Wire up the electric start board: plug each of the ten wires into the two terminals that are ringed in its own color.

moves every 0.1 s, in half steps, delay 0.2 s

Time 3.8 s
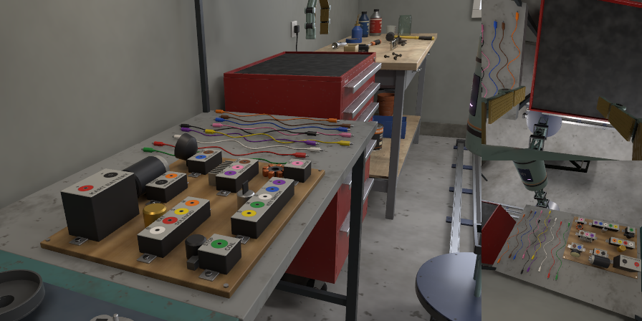C520 R567541679500600500541500591176e622360637

hold
B500501504
B500503513
B500506527
B500510541
B501513553
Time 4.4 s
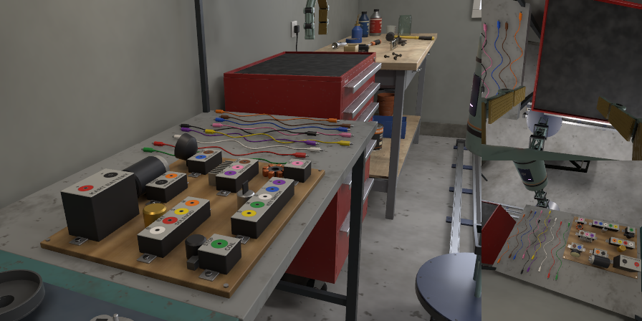C520 R565541676500600500539500592176e621360636

B502515563
B502517570
B503518576
B505519579
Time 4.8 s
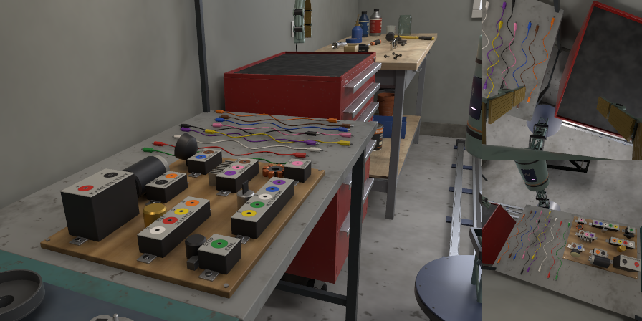C520 R548541647500600500524500597176e611360619

B505518578
B506517575
B507515571
B507514564
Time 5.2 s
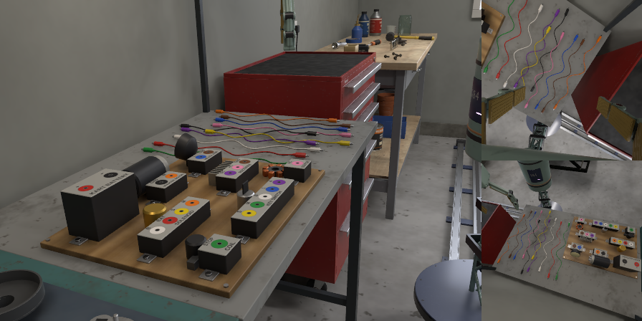C520 R532541603501600501502499600176e599360590

B506511554
B505508542
B503506529
B502503515
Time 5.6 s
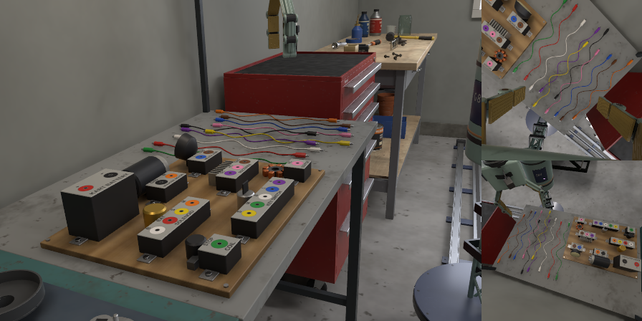C520 R524541568500600502484499599176e593360565

hold
hold
hold
hold
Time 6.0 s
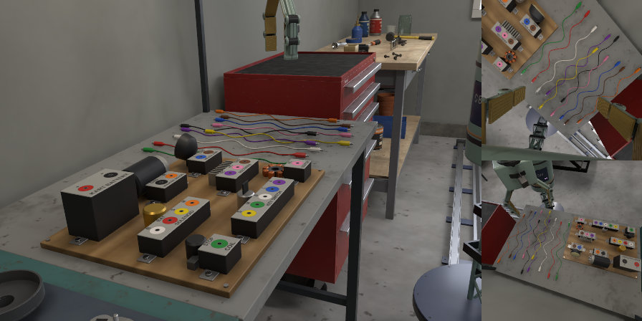C520 R523541561500600501480499598176e592360557

hold
hold
hold
R500502500500500500460
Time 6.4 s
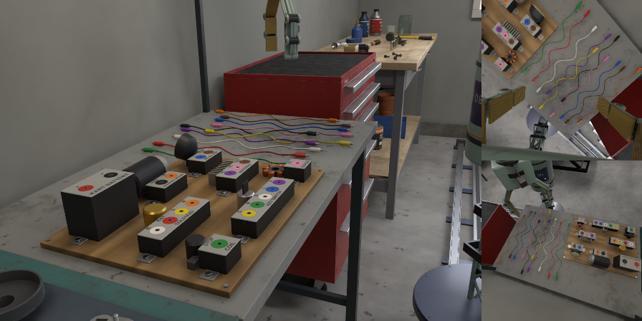C520 R524541561500600500480500598176e592360558

R499506494500502496460
R498516484499506490460
R493532469498510480460
R490546459497514470460
R487554454496518461460
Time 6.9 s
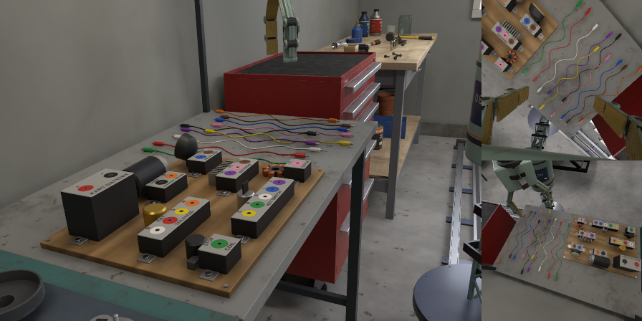C520 R523542559503600500482501598156e590362558

R489558455496522457460
R490556457496522457460
R490556459494522459460
R490556463494522459460
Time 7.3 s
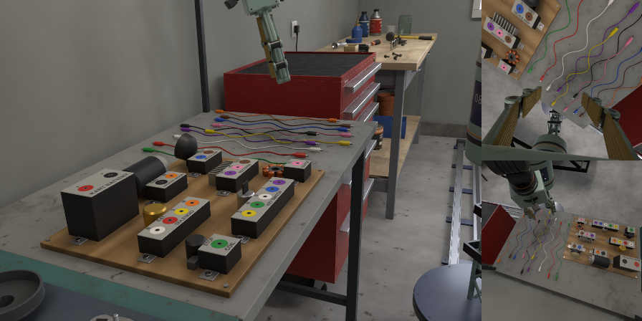C520 R521552550528596496495505600101e571378554

R491556467494520461460
R494556465494520461464
R496556465494522461500
R496560465494522461500
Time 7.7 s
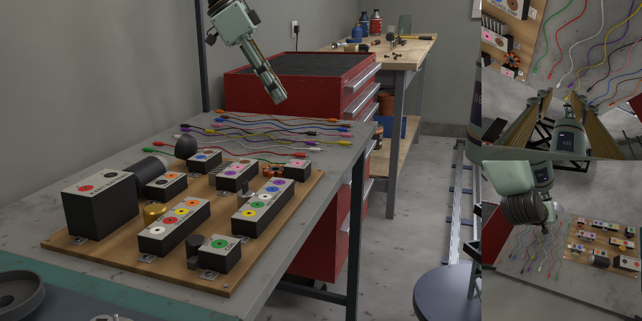C520 R519564542553584489512506599043e551403553

R496564465494520461500
R500562466496520465500
R505556472497516474500
R508542481496512481500
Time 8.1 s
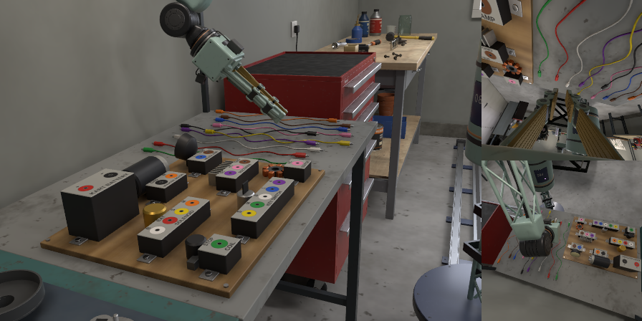C520 R518575535572566478527503596022e536432554

R509528489
R507518495
R506508499
hold
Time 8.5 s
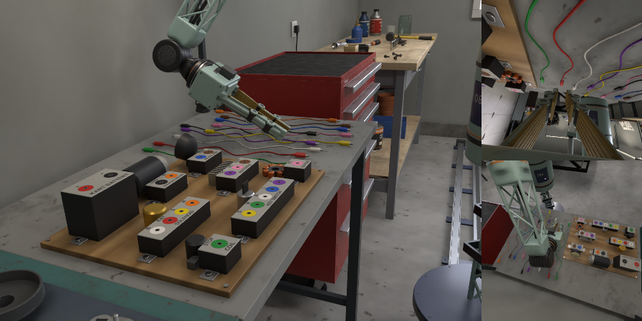C520 R519585530579554471535499594022e530450555

hold
hold
hold
hold
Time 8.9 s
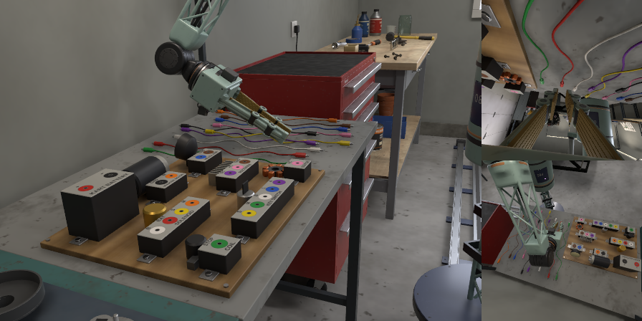C520 R520586530579554470535500594022e530450555

hold
R506506497
R515512494
R525522489
R532530485
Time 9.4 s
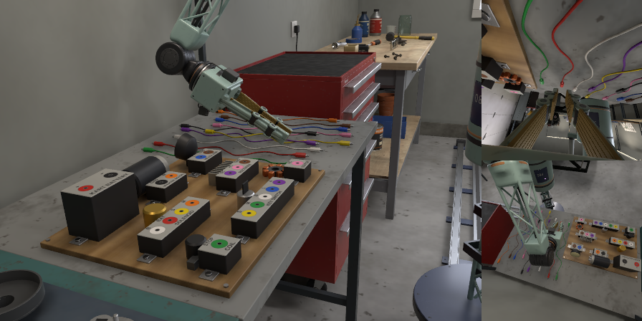C520 R521586530578555470535500594022e530450555

R532532485
R523530490
R513522495500500500500
R506514497
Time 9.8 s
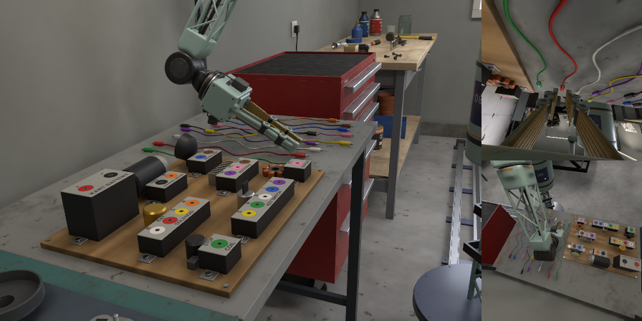C520 R527592527579554470535500594022e530451553

R502506498
R502502498
hold
hold
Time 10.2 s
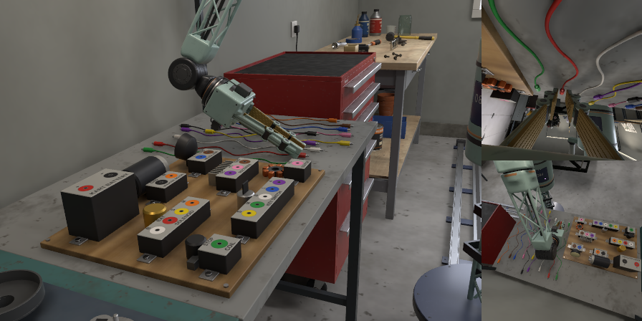C520 R528595527579554470535500594022e529453553

R500500500500500500478
hold
hold
hold
hold
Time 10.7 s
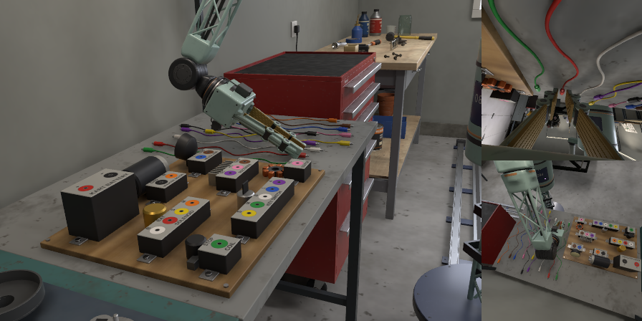C520 R528595527579554470535500594020e529453553

hold
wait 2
R500488500
R494476501500500502500
R473458505503500508500
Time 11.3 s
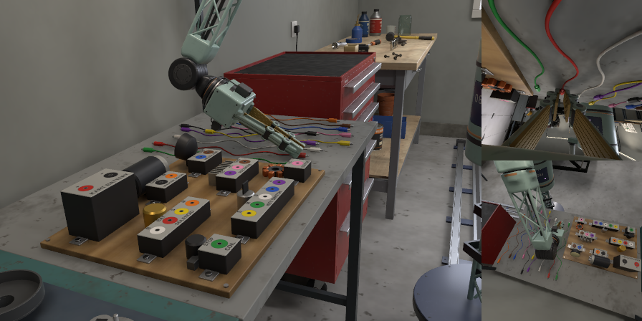C520 R528595527579554470535500594011e529453553

R449450509508500517500
R416446515511500529500
R393450519514500538500
R377456519517502544500
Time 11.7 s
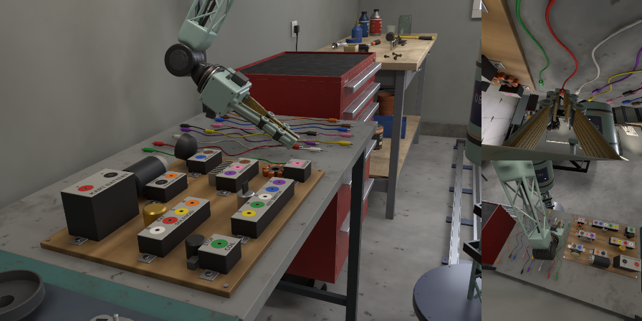C520 R523588528575559471536500593011e532444553

R374460515519502548500
R372462513521502552500
R368464510520502554500
R367468506520502554500
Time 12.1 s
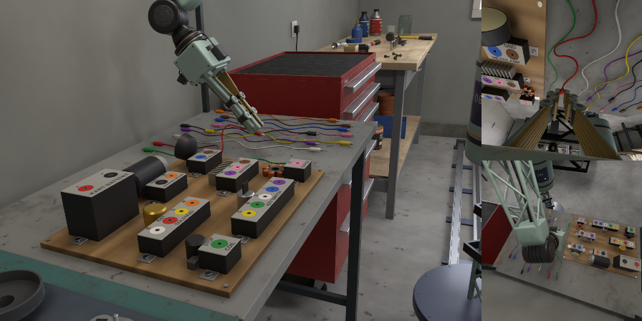C520 R499578531556580478536500593011e537429552

R367470502521502552500
R368474494521500550500
R367476488521500550500
R366478476519502550500
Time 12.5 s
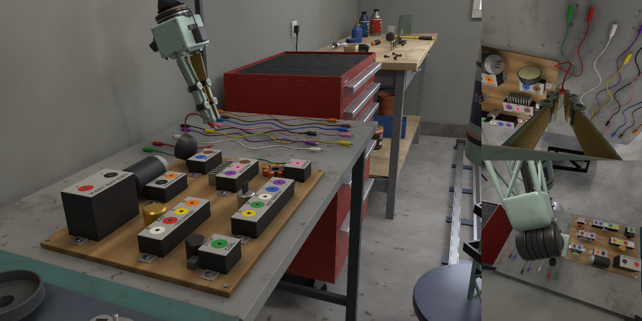C520 R472571533525596490538500593011e543417547

R369480466519502548500
R372482454517502544500
R377486443516502540500
R389488424514502536500
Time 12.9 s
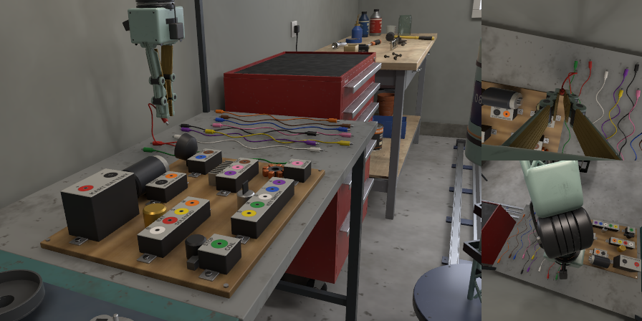C520 R445566529495600502539500592011e545414538

R405490408512502535500
R425490390513500532500
R447488378511500529500
R466492368509500525500
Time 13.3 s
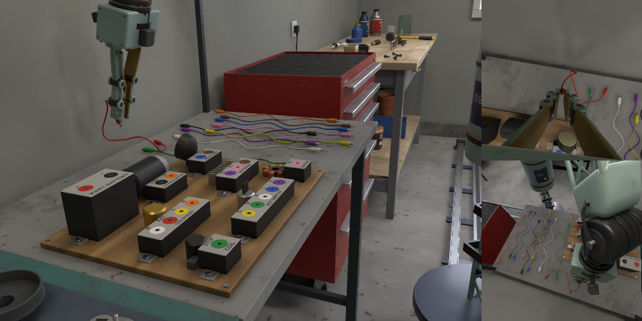C520 R421563514473596512541500591011e544422525

R484494364508500521500
R504496364506500517500
R520498365504502515500
R532498369505502513500
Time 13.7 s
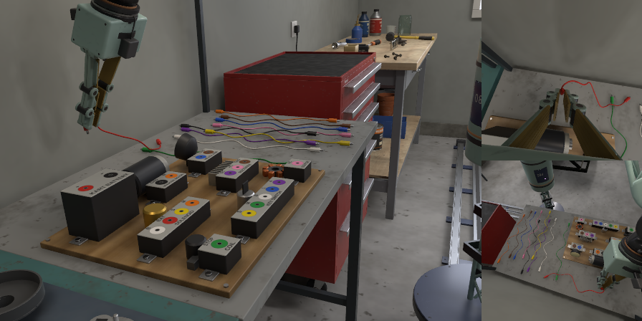C520 R413560488459589518541500591011e546428506

R540498371503500508500
R546498374503500506500
R551498377502500504500
R551502383
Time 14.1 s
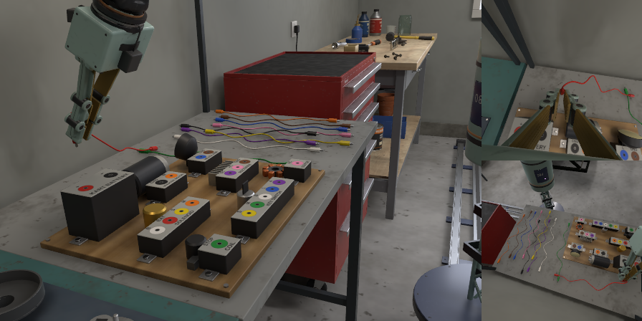C520 R419560461452585522542501591011e552431488

R549506397500500502500
R539512420
R528514443
R513518469
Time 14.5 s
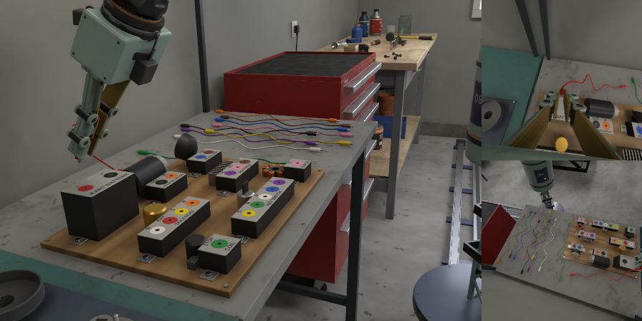C520 R429560437450583523543500590011e559433473

R505520486498500498500
R502516498
R500508500
hold
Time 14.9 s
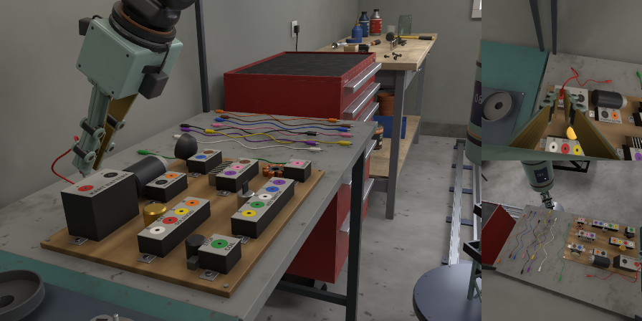C520 R433563429450583523543501590011e561437468

hold
hold
hold
hold
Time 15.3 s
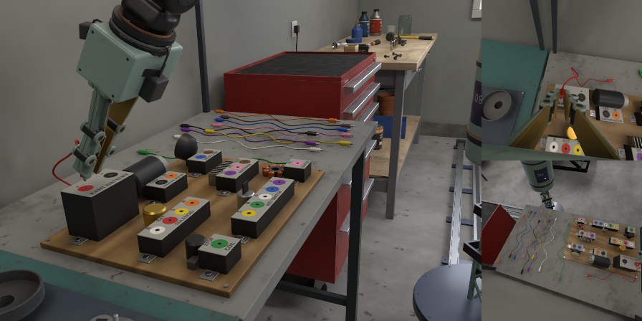C520 R433564429450583523543501590011e561437468

R502508500500500502500
R504514498
R502516500
R498510502
R496508502
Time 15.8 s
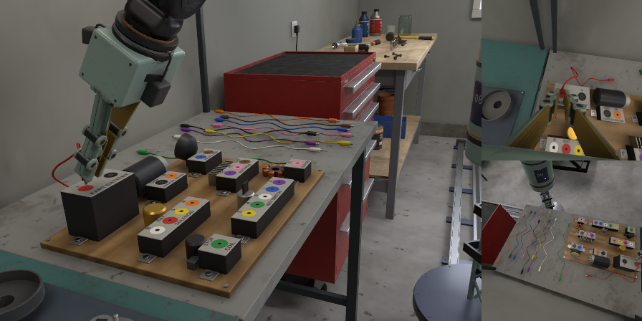C520 R434566428449583523543501590011e561438468

R496508502
R498510502
R500510502
R500514500
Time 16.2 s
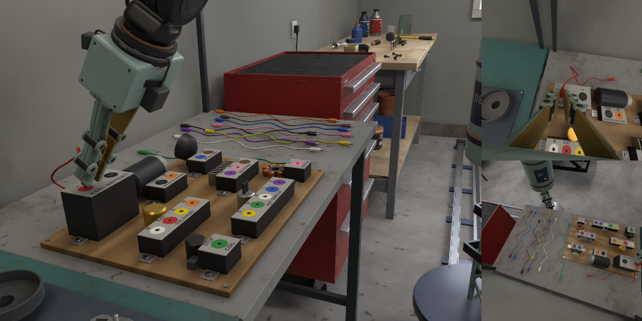C520 R433568429449583523543501590011e560439468

R500518500
R500522500500500500500
R500522502
R500526502
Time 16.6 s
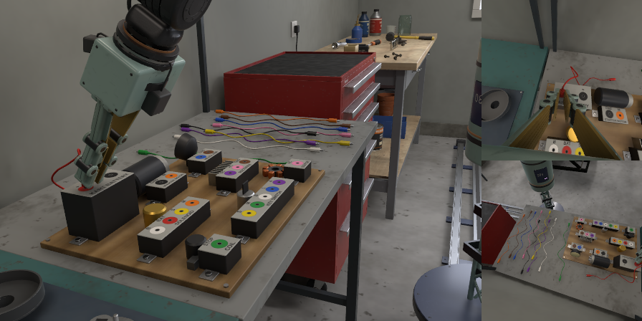C520 R433569429449583523543501590011e560440467

R498528502
hold
hold
R502512502
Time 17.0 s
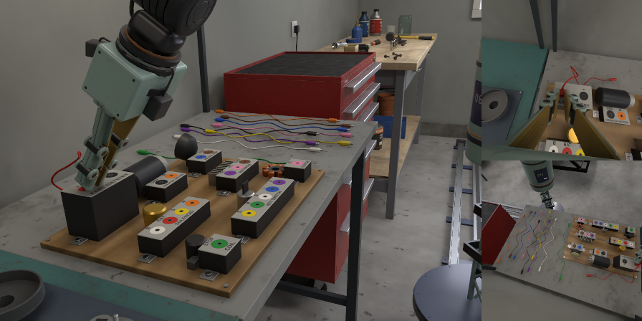C520 R433570429448582523543502590011e560440467

R502506502
R502504500
hold
hold
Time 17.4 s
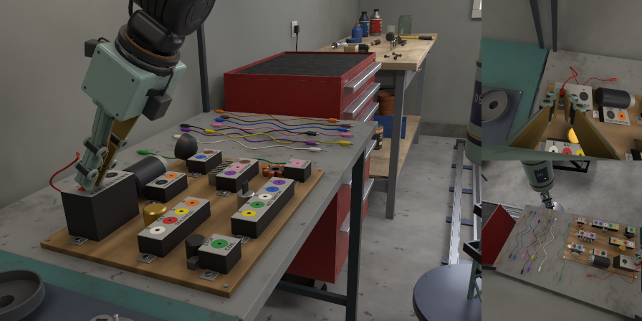C520 R433570429448582523543502590011e560440467

R500502500500500498510
R500500500500500498500
hold
hold
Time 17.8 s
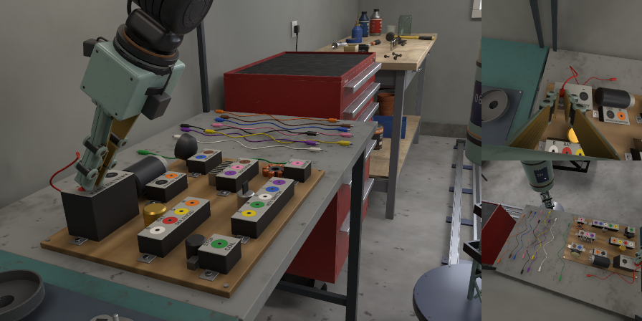C520 R433570429449583523543501590013e560441467

hold
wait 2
R504490496
R513476495
R523452492498506500500
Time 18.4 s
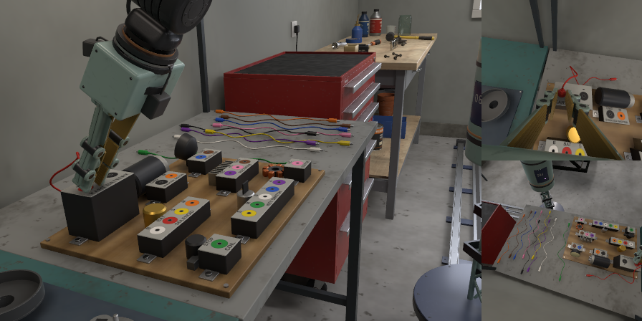C520 R433570429449583523543501590021e560441467

R528434499494512497500
R517436530490526495500
R501454568485540492500
R485484589481548488500
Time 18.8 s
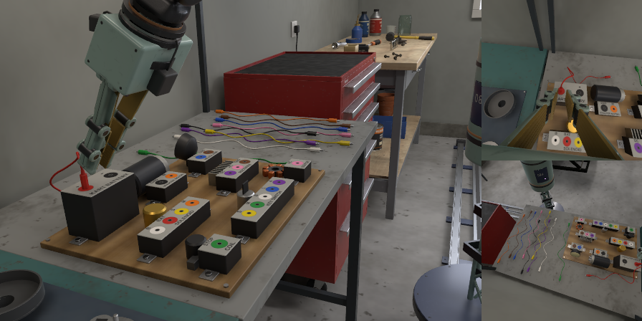C520 R438559428450584523548504588021e563433468

R482500595479550488500
R480510592479550488500
R480514590481548490500
R481516588481548490500
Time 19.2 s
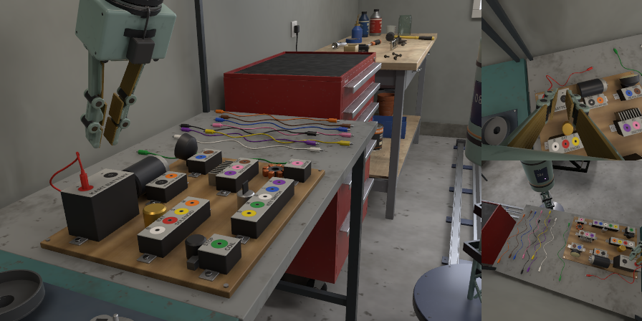C520 R435556446464590526574511566021e559430477

R483518587479546490500
R483518589479546490500
R482518591479546488500
R482520593477546488500
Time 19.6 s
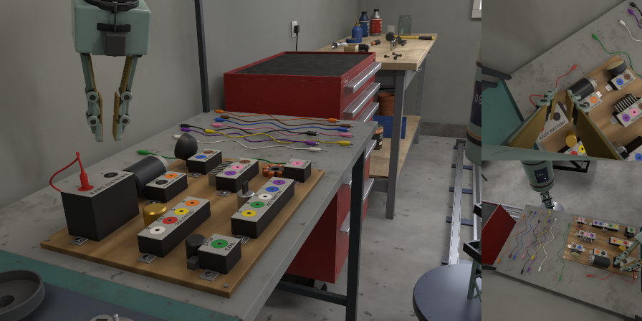C520 R431559464479595522593512535021e550434490

R480526596477546488500
R482528599477544490500
R482534595479540490500
R485536581483532492500
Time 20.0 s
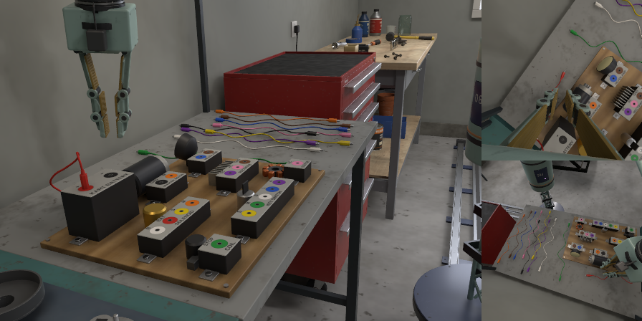C520 R428563483493599511600507501021e541440506

R490534559486522495500
R496528534494512497500
R499522514
R498512502500500500500
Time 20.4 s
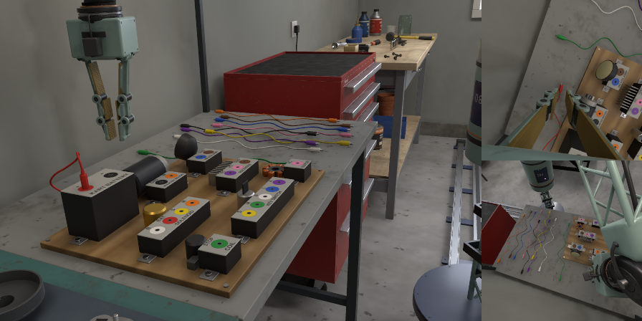C520 R425571499500600500598500479021e535447521

R500506500
hold
hold
hold
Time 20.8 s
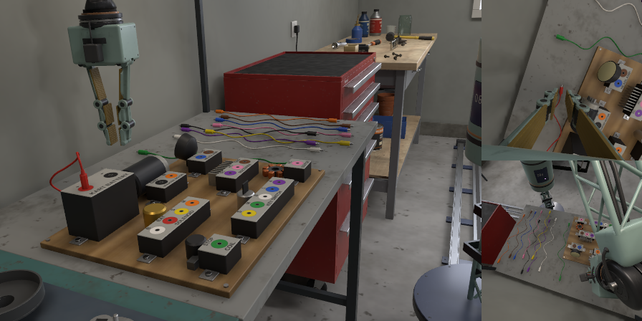C520 R425573499500600500598500479021e534449523

hold
R500500500
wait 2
R498504498502482500500
R498508496502462498500
R499512494502452498500
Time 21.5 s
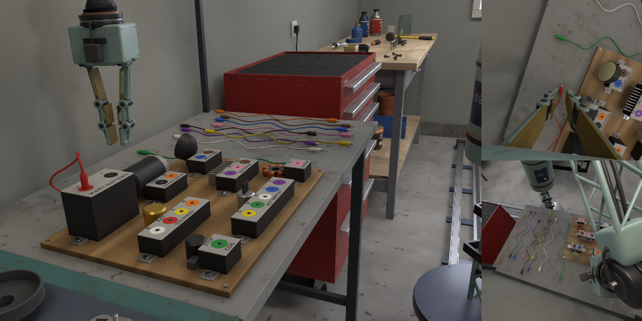C520 R425573499500600500598500479021e534449523

R497510494504450498500
R499508494504450498500
R499508494502450498500
R498508496502452498500
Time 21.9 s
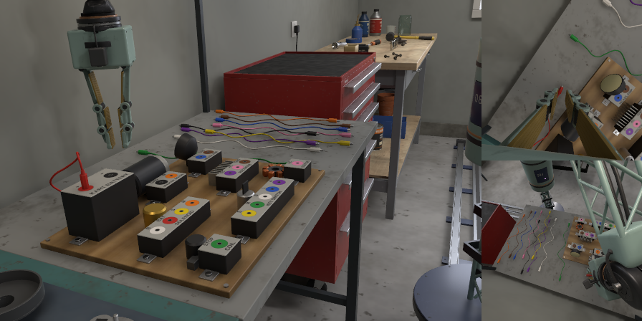C520 R425575498501600502600499510021e533452521

R498510496502452498500
R499510494502450496500
R498510496502450496500
R498508496502452496500
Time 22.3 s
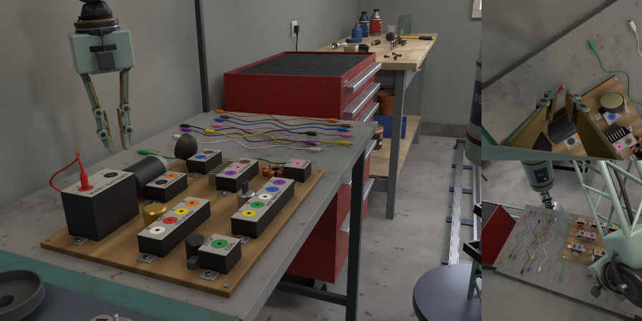C520 R424577497501600504590497544021e533456519

R498508498502452498500
R500508498502450496500
R500508498502450496500
R500510498502452496500
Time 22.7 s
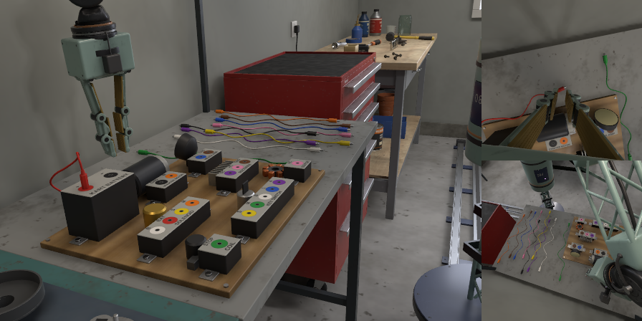C520 R424578496502600506568494573021e532460518

R500508498502452496500
R498508498502452496500
R498508500503450494500
R500508500503450494500
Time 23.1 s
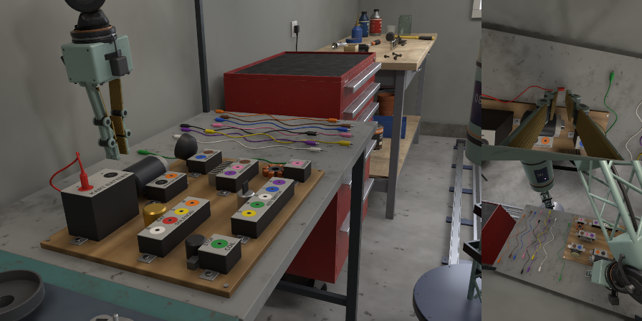C520 R424580496502600508537491592021e532463516

R500508498503452494500
R500510498503452494500
R500510498503452494500
R500508500503452494500
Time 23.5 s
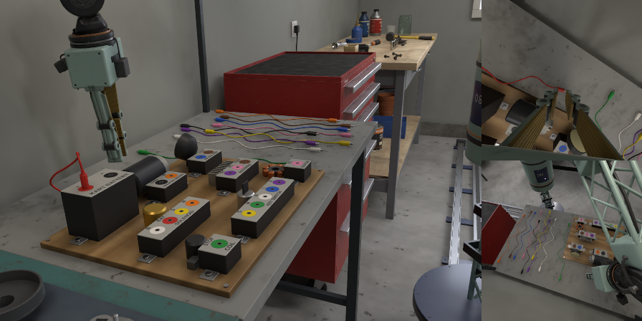C520 R424582496503599511502489599021e531466515

R500506498501450494500
R500508498501450492500
R500510500503452492500
R500510500503452492500
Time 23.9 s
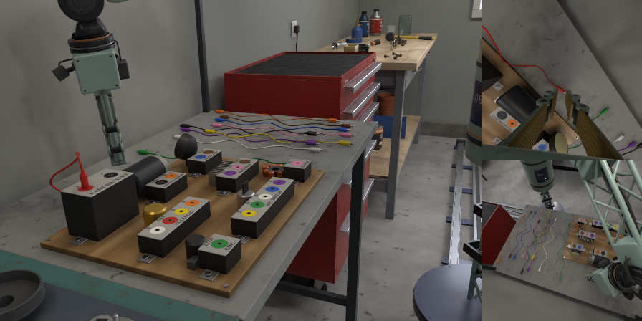C520 R424583496503599513466489593021e531469514

R498508500503452492500
R498510500501452492500
R500512498501452492500
R502510500503452490500
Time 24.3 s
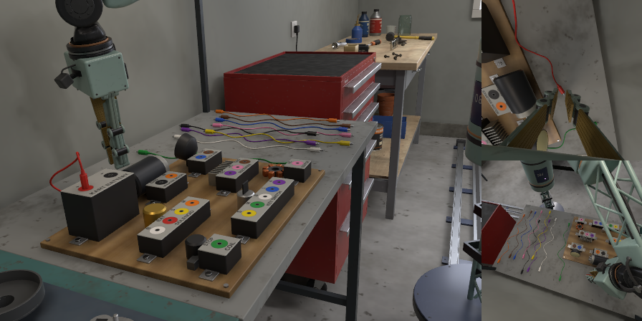C520 R424585496504599516435490575021e531474512

R500512498503452490500
R498514500501452490500
R500512502501454492500
R500520500501464494500
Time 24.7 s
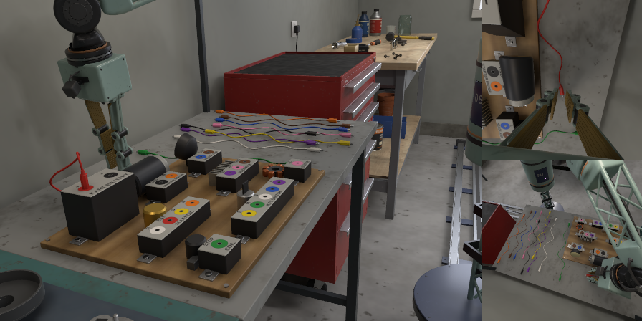C520 R424588495505598518412495547021e531479511

R500530498502476496500
R500530500
R500522500500498500500
R500510500500500500500
